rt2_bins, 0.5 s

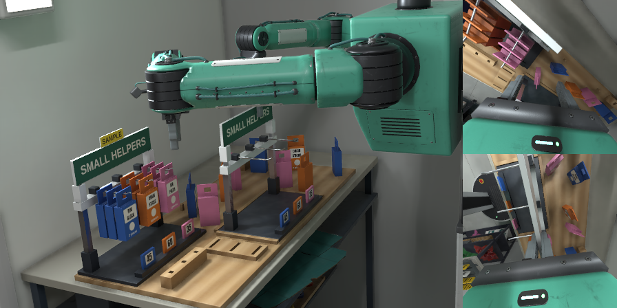R 522 -128 300, 0 1 -100, 100 0 0, 8. L 667 78 265, 0 0 -100, 47 -88 0, 72. Base. Camera -272 1444 724, 47 -83 -29, -88 -47 -8

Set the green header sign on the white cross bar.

0 128 128 119 128 128 128 241 128 128 128 128 128 128 88 128 128 128
